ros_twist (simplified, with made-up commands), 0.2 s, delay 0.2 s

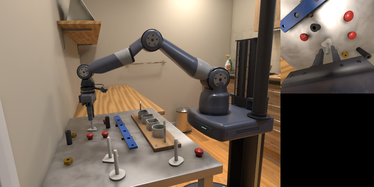R 671 -128 72, 0 0 -100, 21 98 0, 27. Base. Camera 644 725 342, -26 -95 -20, -96 27 -6

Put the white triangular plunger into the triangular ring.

twist: {linear: {x: 0.000, y: 0.000, z: 0.000}, angular: {x: 0.00, y: 0.00, z: 0.00}}
gripper: {position: 0.000}
cmd_vel: {linear: {x: 0.000, y: 0.000}, angular: {z: 0.00}}
